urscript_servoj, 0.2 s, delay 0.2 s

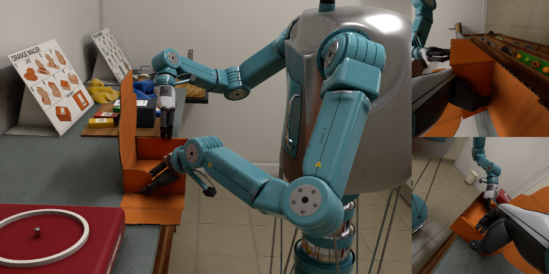R joints 49 30 -35 97 80 -87 -50, 471 -123 883, 1 6 -100, -4 100 6, 28, tips 15 25 124, 21 68 125, 4 68 124. L joints 25 38 -42 115 33 -42 -55, 501 116 818, 75 3 -66, -3 100 1, 0, tips 15 -37 125, 20 -50 123, 4 -51 125. Torso joints 273. Base. Camera 361 1126 1317, 0 -94 -33, -100 -1 4
servoj([0.8514, 0.5289, -0.6036, 1.6948, 1.3951, -1.5230, -0.8729]) # right
rq_move(179) # right
set_thumb([0.015, 0.025, 0.124]) # right
set_index([0.021, 0.068, 0.125]) # right
set_middle([0.004, 0.068, 0.124]) # right
servoj([0.4354, 0.6591, -0.7249, 2.0115, 0.5760, -0.7301, -0.9605]) # left
rq_move(255) # left
set_thumb([0.015, -0.037, 0.125]) # left
set_index([0.020, -0.050, 0.123]) # left
set_middle([0.004, -0.051, 0.125]) # left
set_torso([0.273])
set_base([0.000, 0.000, 0.0000])

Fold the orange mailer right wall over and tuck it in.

servoj([0.8497, 0.5297, -0.6128, 1.7069, 1.3647, -1.5216, -0.8299]) # right
rq_move(116) # right
set_thumb([0.015, 0.013, 0.124]) # right
set_index([0.022, 0.082, 0.125]) # right
set_middle([0.003, 0.089, 0.127]) # right
servoj([0.4236, 0.6655, -0.7275, 2.0048, 0.5664, -0.7033, -0.9734]) # left
set_thumb([0.015, -0.038, 0.124]) # left
set_middle([0.004, -0.051, 0.124]) # left
set_torso([0.272])
set_base([0.000, 0.000, -0.0001])
